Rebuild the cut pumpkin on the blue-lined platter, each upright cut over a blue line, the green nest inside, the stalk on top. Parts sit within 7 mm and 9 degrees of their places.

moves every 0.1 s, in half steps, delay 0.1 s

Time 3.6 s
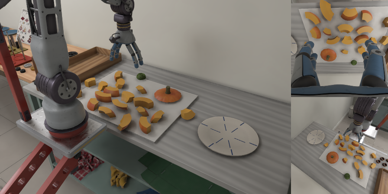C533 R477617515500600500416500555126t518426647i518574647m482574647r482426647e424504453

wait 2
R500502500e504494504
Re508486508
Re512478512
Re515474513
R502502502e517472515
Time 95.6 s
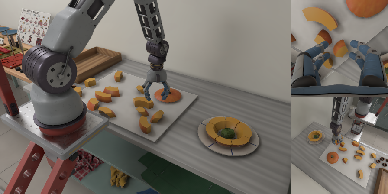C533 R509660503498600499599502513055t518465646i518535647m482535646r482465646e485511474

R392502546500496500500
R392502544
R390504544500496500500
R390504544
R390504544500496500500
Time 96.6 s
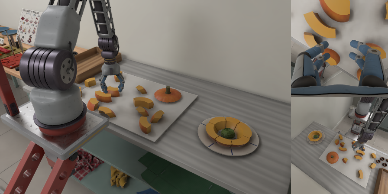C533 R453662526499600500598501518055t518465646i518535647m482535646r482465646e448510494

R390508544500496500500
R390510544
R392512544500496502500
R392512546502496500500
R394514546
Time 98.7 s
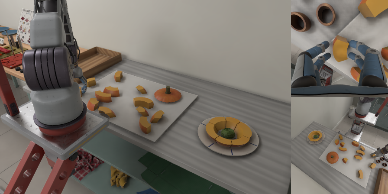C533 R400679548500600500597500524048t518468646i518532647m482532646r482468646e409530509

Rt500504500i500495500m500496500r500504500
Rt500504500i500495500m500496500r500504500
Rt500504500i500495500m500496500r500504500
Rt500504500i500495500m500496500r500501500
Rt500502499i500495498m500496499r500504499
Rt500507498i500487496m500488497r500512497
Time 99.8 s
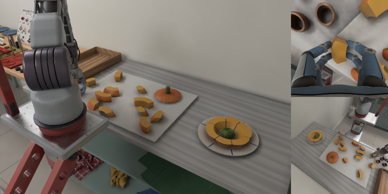C533 R400679548500600500597500524034t518474646i518524646m482525646r482474646e409530509

R506462498
R516464491
R541466476500496500500
R567466461500494500500
R586470449500490500500
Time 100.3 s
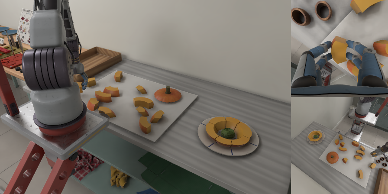C533 R406670545500600500597500526034t518474646i518524646m482525646r482474646e412523505

R596476442500488500500
R602482440500486500500
R604486440500486500500
R604488440498486500500
R602490440498486500500
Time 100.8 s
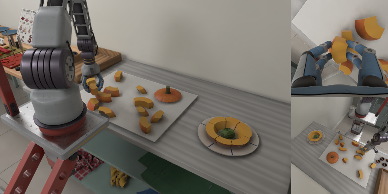C533 R431665531500600500593500536034t518474646i518524646m482525646r482475646e429513499

R602492440500486500500
R602494440500488500500
R604494440500488498500
R604494440500486498500
R604496440500486500500
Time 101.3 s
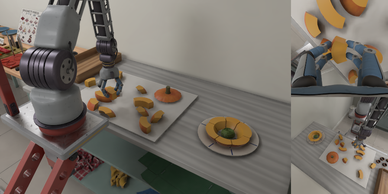C533 R458663515500600500588500547034t518474646i518524646m482525646r482475646e449508493

R604498440498486500500
R602498440498486498500
R602498440500486498500
R604498440500488500500
R604500440500488500500
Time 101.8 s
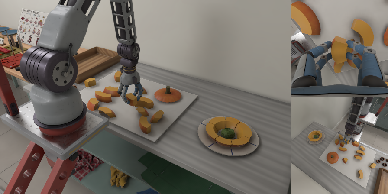C533 R481662502500600500582500557034t518474646i518524646m482525646r482475646e470507483

R604500440500486498500
R602500438500486498500
R604502440500486500500
R604502440500486500500
R602502440498486500500
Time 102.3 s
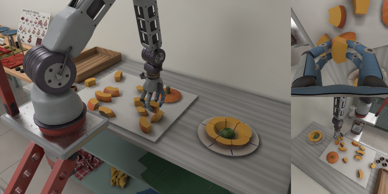C533 R511662485499600501574500567034t518474646i518524646m482525646r482475646e488508468

R602502440498488498500
R604504440500488498500
R602504438500486498500
R602506440500486500500
R604506442500486500500
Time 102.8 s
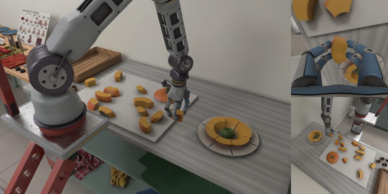C533 R537663469500600500566500575034t518474646i518524646m482525646r482475646e502513454

R604506440500488500500
R602506440500488498500
R602508440500486498500
R602510440498486498500
R600512442498488498500
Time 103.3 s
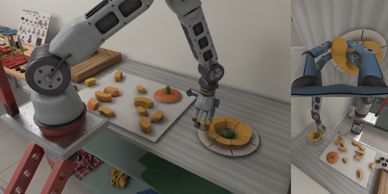C533 R564665454499600500556500583034t518474646i518524646m482525646r482475646e514521442

R592512447500488498500
R571510459500492500500
R547506472500494500500
R524504487
hold
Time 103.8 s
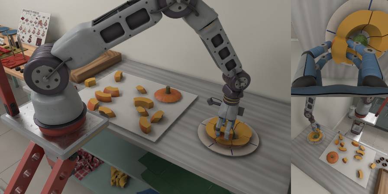C533 R581668444499600500550501587034t518474646i518524646m482525646r482475646e522532433

hold
hold
R500510502498500498500
R500522504496500498500
R498526504
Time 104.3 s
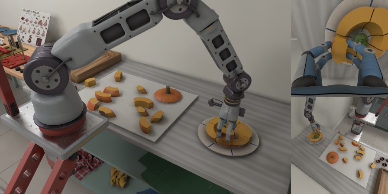C533 R583669443500600500550500587034t518474646i518524646m482525646r482475646e523533433

R498518500
R500508500
R500504500t500510497i500486496m500486496r500515495
Rt500503499i500495499m500495499r500505499
Rt500499500i500501500m500501500r500499500
hold
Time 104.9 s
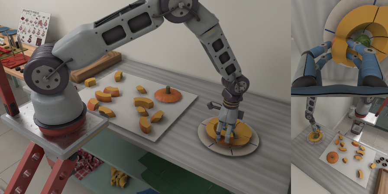C533 R582673444500600498549501587035t518474646i518525646m482525646r482474646e524536434

Rt500499500m500501500
Ri500501500r500499500
Rt500497500i500503500m500503500r500497500
Rt500493500i500509500m500508500r500493500
Ri500508500m500507500
Rt500497500i500505500r500496500
hold
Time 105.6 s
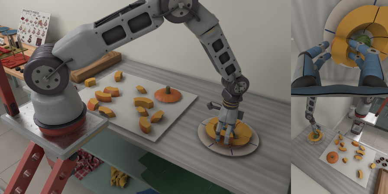C533 R582673444500600498549501587051t518466646i518533647m482533646r482467647e524536434

hold
R500482500
R500466500
R498456502
R494458506t500499500i500501500m500501500r500499500
R475462521500498500500
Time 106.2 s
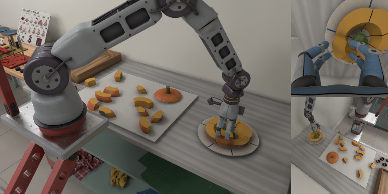C533 R582666444500600498550501587052t518466646i518534647m482534646r482466647e522532434

R453468538500494500500
R430474557500488500500t500499500i500501500m500501500r500499500
R416476565500482502500
R409482573500480502500
R409486573500482502500
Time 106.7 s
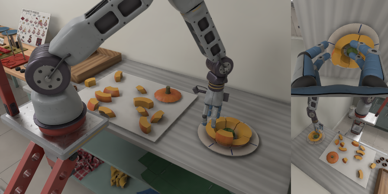C533 R567659456500600498541501591054t518465646i518535646m482535646r482465646e514521440

R409490573500482500500
R409492573502480500500
R409494575502480502500
R409494573500482502500
R407496574500482500500
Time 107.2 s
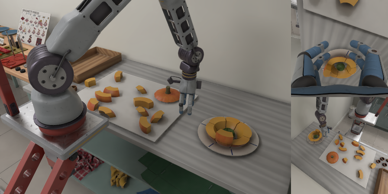C533 R545657473501600499526501596054t518465646i518535646m482535646r482465646e502512453

R407498574500482500500
R409498573500480502500
R409500573502480502500
R407500574502482502500
R407500576500482500500
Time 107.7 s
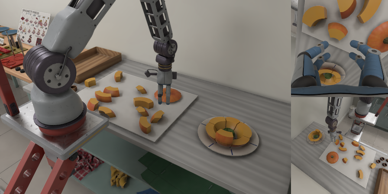C533 R519656494501600499508501600054t518465646i518535646m482535646r482465646e489508466

R409502575500482500500
R409504573502480502500
R409504573502480502500
R409504575500480502500
R409504575500482500500
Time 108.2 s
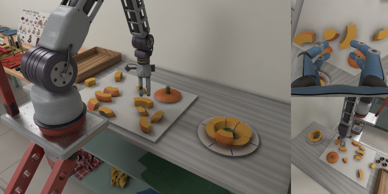C533 R498656511501600499493501600054t518465646i518535646m482535646r482465646e474507480

R409504573500482502500
R407506572502482502500
R409508573502482502500
R409508575502480500500
R409508575500480500500
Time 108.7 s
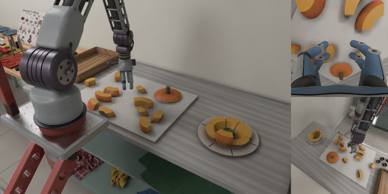C533 R472658532501600499475501597054t518465646i518535646m482535646r482465646e458510491

R407510574500482502500
R409512573500482502500
R409512573502480502500
R409512573502480500500
R409514573500482500500
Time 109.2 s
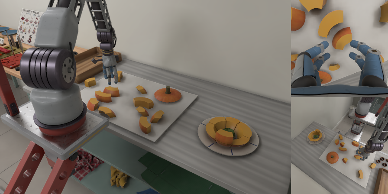C533 R448661551500600500459500591054t518465646i518535646m482535646r482465646e442516501

R409516573500482500500
R409518573502482502500
R411520571502480502500
R415524569500482502500
R420524565500484500500
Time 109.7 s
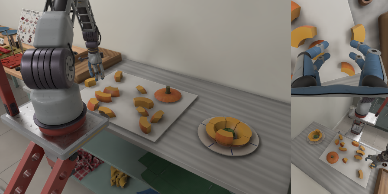C533 R425665569500600500444500583054t518465646i518535646m482535646r482465646e427527509

R438520550502488500500
R459514534502492502500
R481508515502496502500
hold
hold
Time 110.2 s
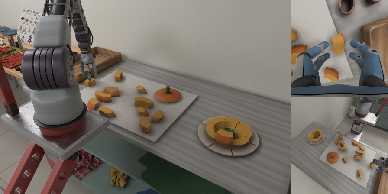C533 R413669578500600500438500578054t518465646i518535646m482535646r482465646e419537514

R502498502500500500500
hold
R500500500
hold
hold
hold
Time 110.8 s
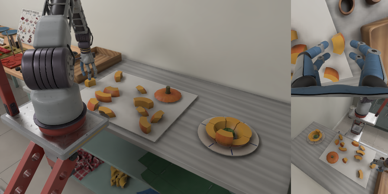C533 R413669578500600500438500578054t518465646i518535646m482535646r482465646e419537514

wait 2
R500512498
R502524498
R502536500
R500538502t500501500i500498500m500499500r500502500
R500538500t500504500i500495500m500495500r500505500
R500530498
